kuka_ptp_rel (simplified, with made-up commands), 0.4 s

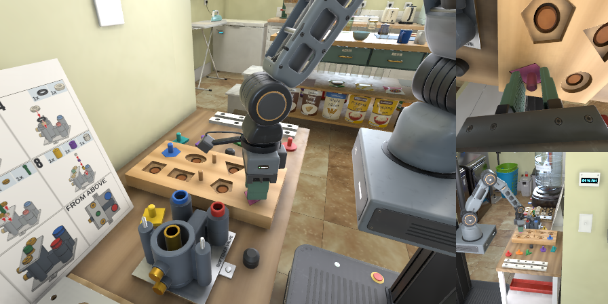R joints -32 28 122 0 31 9, 380 202 55, -1 0 -100, 39 -92 0, 26. Torso joints 511. Base. Camera 302 573 380, 30 -79 -54, -93 -36 2

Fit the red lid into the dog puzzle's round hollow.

PTP_REL {A1 1.20, A2 -7.03, A3 1.18, A4 -0.09, A5 5.82, A6 -2.61}
